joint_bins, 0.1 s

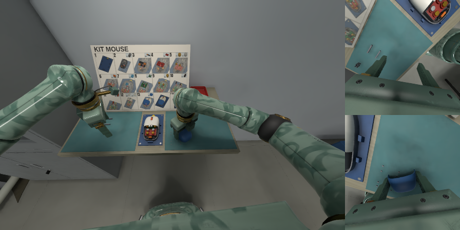R joints 65 25 -69 107 107 -129 87, 440 -87 15, 0 0 -100, 52 -86 1, 69. L joints 68 46 -55 115 126 -138 42, 455 228 100, 1 0 -100, -94 -35 -1, 83. Torso joints 278. Base. Head -6 51. Camera 167 -8 486, 63 -7 -77, -11 -99 0

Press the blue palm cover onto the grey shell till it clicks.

129 128 128 128 130 128 129 153 128 128 128 128 128 128 128 192 128 128 128 128 128 128
